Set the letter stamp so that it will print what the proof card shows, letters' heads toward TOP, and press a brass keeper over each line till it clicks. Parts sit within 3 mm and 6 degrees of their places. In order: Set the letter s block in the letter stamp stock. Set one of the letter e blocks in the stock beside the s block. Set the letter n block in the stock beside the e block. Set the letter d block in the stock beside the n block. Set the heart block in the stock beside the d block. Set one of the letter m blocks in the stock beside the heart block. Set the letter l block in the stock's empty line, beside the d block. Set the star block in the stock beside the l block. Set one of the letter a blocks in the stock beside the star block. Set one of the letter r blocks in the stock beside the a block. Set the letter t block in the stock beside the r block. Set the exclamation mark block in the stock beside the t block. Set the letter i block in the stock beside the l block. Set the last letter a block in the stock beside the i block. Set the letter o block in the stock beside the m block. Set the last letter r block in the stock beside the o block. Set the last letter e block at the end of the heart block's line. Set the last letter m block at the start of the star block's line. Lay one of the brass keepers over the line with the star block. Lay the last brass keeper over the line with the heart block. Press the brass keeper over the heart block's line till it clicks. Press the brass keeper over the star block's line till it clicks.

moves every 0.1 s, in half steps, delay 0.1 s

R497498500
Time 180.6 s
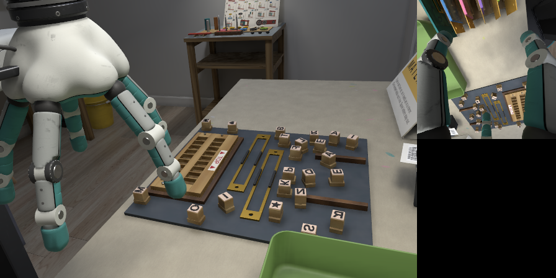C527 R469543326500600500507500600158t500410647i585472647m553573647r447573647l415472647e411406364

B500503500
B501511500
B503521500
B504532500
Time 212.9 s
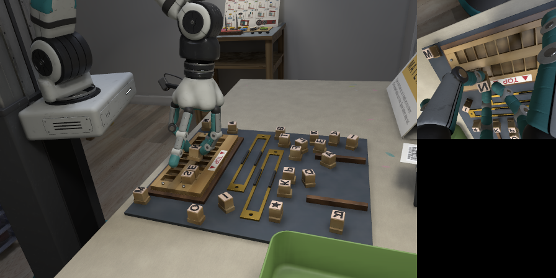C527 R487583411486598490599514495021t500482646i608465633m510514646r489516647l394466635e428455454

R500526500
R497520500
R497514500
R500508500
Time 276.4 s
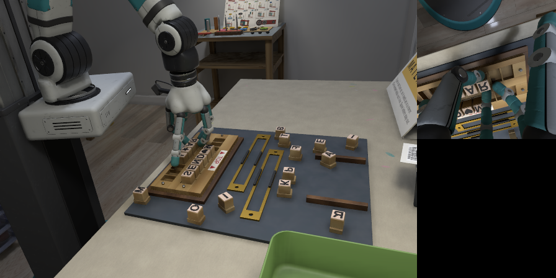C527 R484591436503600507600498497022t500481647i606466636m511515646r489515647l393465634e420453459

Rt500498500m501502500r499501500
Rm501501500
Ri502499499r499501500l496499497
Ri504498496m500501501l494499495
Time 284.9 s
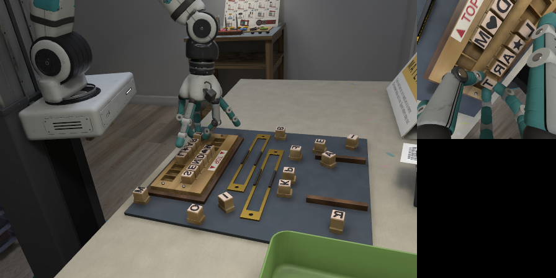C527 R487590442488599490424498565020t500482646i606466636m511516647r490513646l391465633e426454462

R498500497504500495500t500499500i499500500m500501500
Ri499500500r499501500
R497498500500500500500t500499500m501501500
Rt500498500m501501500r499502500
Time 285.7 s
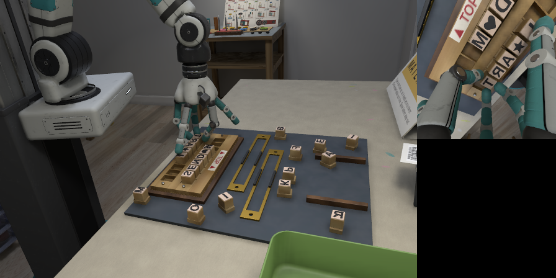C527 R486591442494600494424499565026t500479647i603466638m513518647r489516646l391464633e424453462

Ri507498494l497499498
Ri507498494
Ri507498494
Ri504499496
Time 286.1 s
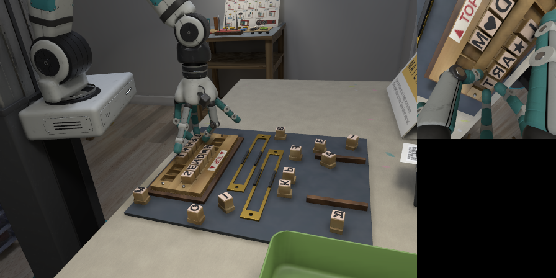C527 R486591442494600494424499565028t500478647i609464633m513518647r487517647l387463629e424453462

Rl499500499
R499498498
R499492498i503499497
R499484498l497499497
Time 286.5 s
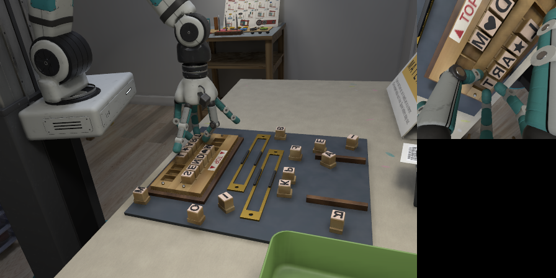C527 R486591442494600494424499565028t500478647i610464632m513518647r487517647l389464631e424453462

R497474500
R502466499500502500500
R516458495502508499500
R538454491502514499500
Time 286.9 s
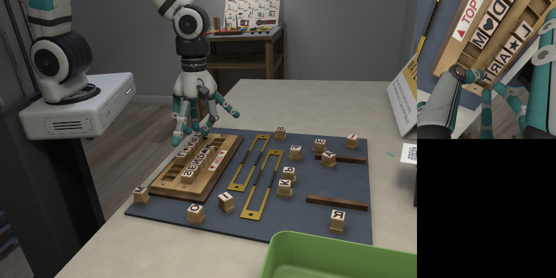C527 R487586442494600494425499566028t500478647i611464631m513518647r487518647l388464630e420452463

R568462487502526496500
R593474481504536495500
R612486477502544493500
R627494476504550492500
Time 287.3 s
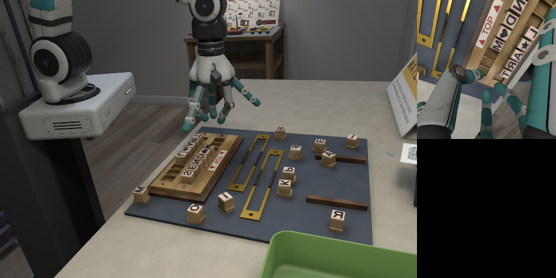C527 R500578439496600497438500578028t500478647i611464630m513518647r487518647l388463630e425454462

R631498475503552490500
R631498475500552490500
R629498476500552490500
R629498476499552488500
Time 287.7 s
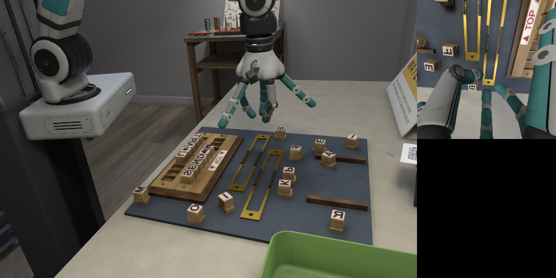C527 R529577434500600499472501596028t500478647i611464630m513518647r487518647l388463630e444462456

R629502476499552488500
R628506477497550490500
R616516479496546491500
R603524481496542491500
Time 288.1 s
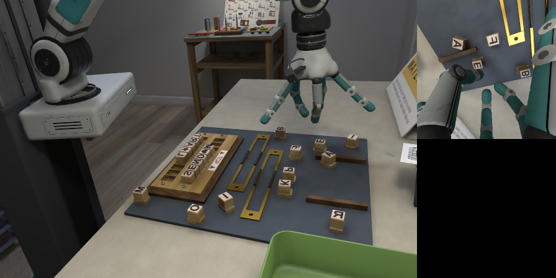C527 R557578428506600497511503599028t500478647i611464630m513518647r487518647l388463630e463475453

R578532487497532492500
R550536490498520494500
R524522495
R506506498
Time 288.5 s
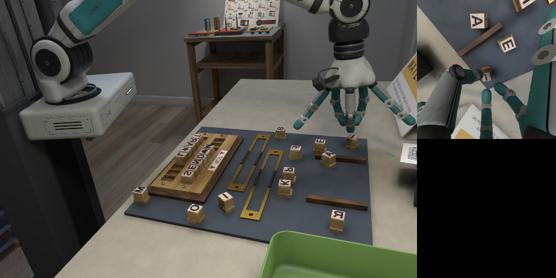C527 R575585425508599493534504594028t500478647i611464630m513518647r487518647l388463630e475490451

R499498498499500498500
hold
hold
R493508508
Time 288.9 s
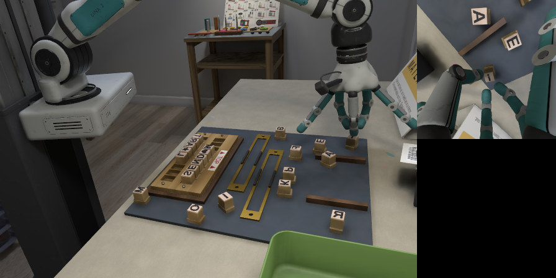C527 R576586425509599492535504593028t500478647i611464630m513518647r487518647l388463630e476491451

R490518513
R491522512
R495522504
R497520500
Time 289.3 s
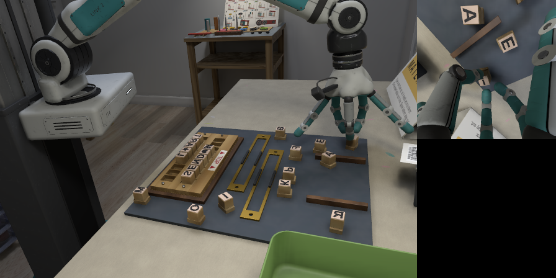C527 R575590427509599492535504593028t500478647i611464630m513518647r487518647l388463630e476491452

R499514498t500502500i501500499m499498500r501498500l499500499
R499508498t500505500m497495500r503496500
R498502497t500502499i501500499m499498499r501498499l500500499
Rt500501500i502499498m499498500r501498500
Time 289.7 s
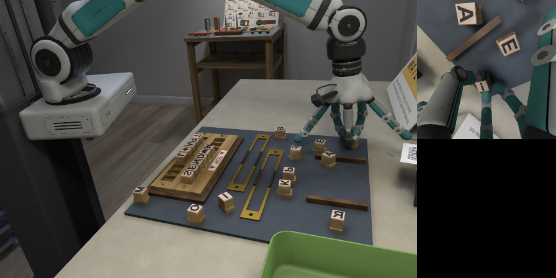C527 R575593427509599492535504593022t500481647i610464631m511516647r489516647l389464631e477492451

R499498498t500502499m499498499r501498499
Ri501499498l498499498
hold
Ri500501500
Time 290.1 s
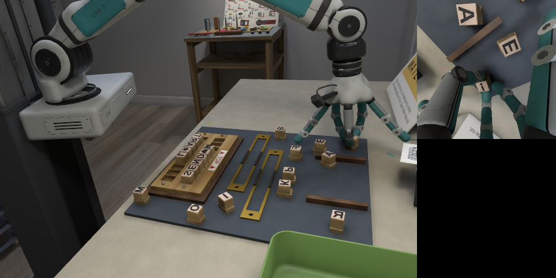C527 R575593426509599492535504593020t500482646i610464632m510514646r489515647l392465633e477492451

Ri502500499l498499498
R497496500
R497490500
R499482498
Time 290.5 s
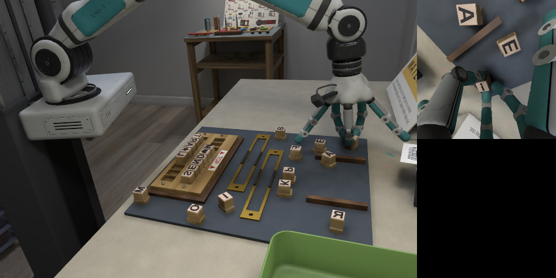C527 R575593427509599492535504593020t500482646i610465632m510513646r489515647l392464633e477492451

R499470498i499500500l498500498
R496458501
R481446504500508500500
R460444510499516498500
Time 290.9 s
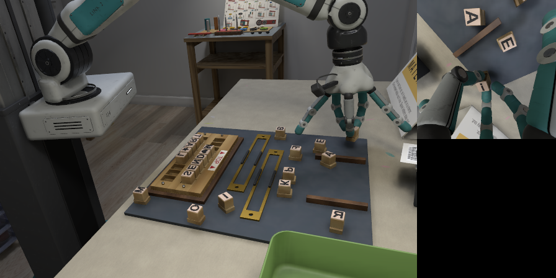C527 R574586427509599492536504593020t500482646i609465632m510513646r489515647l393465634e475490452

R432456516496526498500
R409470522494538499500
R390482527493546500500
R377492529494550502500
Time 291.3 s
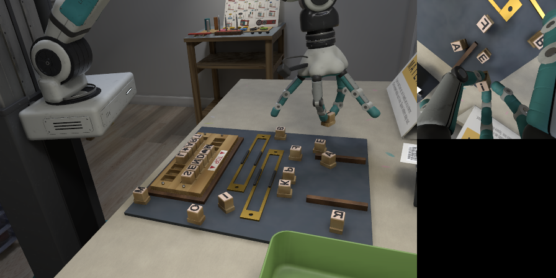C527 R558578431508599487557506582020t500482646i609465632m510513646r489515647l393466635e464476455

R372496533494552502500
R374498531492554503500
R373500530494554505500
R373500530494554505500
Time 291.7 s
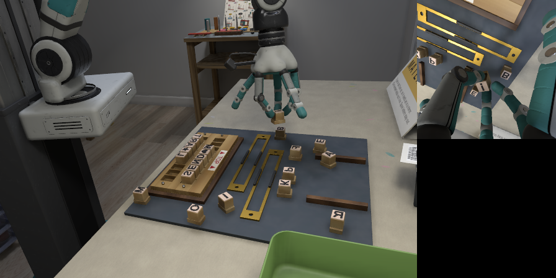C527 R531577438501598479584511554020t500482646i609465632m510513646r489515647l393466635e447462461

R373500530495554506500
R375504530495554506500
R385510526495548506500
R399514522498542507500
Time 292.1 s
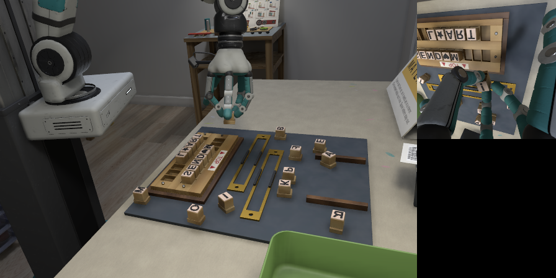C527 R504578444489597477598515516020t500482646i609465632m510513646r489515647l393466635e432455465

R425520516499532506500
R450522510498522504500
R475514506500512503500
R491504502
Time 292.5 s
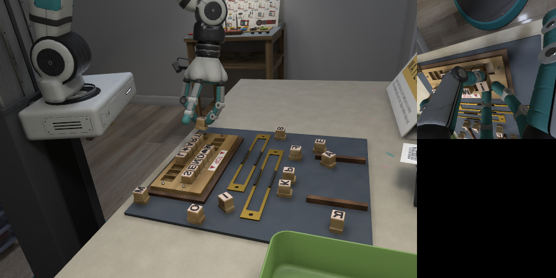C527 R489582448482596478598517495020t500482646i609465632m510513646r489515647l393466635e426454466

hold
hold
R499512498500498500500
R499524498
R500526500497498500500
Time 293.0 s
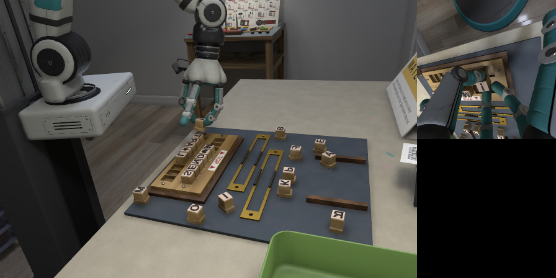C527 R489584448482596478598518495020t500482646i609465632m510513646r489515647l393466635e426454466

R497520500
R497514500
R499508498502500499500
R503504500
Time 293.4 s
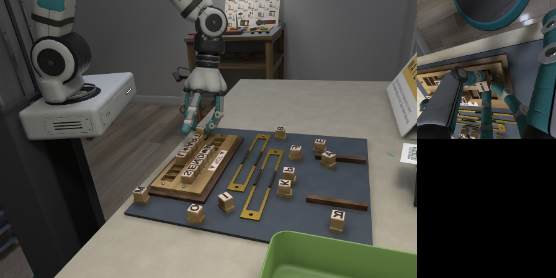C527 R489588448482596477598518496020t500482646i609465632m510513646r489515647l393466635e430455466

R504502502
R500502500505500494500
R495504496509500486500t500501500i500500501r501498499
R490506493513500480500
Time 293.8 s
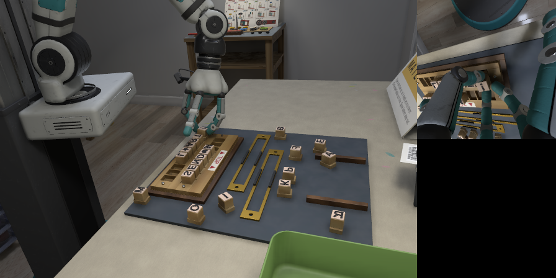C527 R490590448484596479599516496020t500482646i609465632m510513646r489515647l393466635e430455466

R488508491515500479500l497499497
R492506493509500486500t500501500i500500499r500499500l499500499
Rt500500499i502499497r500501500l499500500
Rt500499499i502499498m501501500r499501500
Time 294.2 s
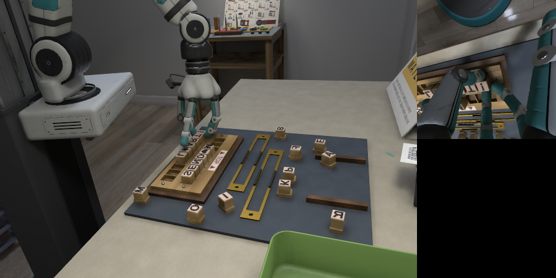C527 R488591447496599487600503497020t500481647i609465633m510513646r489515647l395466636e424453464

Ri502499498r499501500
Rt500498500m501502500r499501500l500499500
Rt500498500i503499497m502502500r499502500l499500500
Ri504499496m502503500l497499498
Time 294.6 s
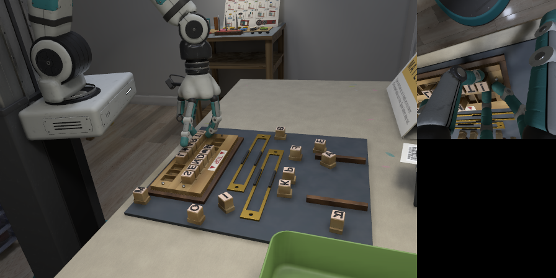C527 R488591447497599487600503497023t500480646i608465634m511514646r488517647l393466635e424453464

R499498498i506498494l496499496
Ri506498494l495498496
Ri506498494
Ri504499496l497499497
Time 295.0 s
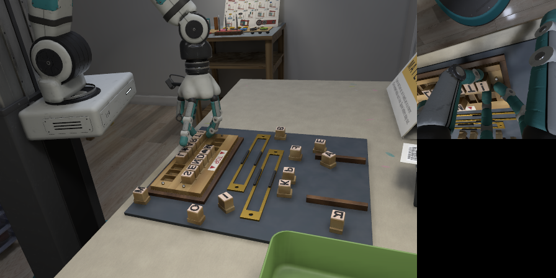C527 R488591447497599487600503497027t500479646i609464633m513517646r487518647l390465632e424453464

hold
Ri504499496
R499492498i504499496r500499500
R499484498
R497474500
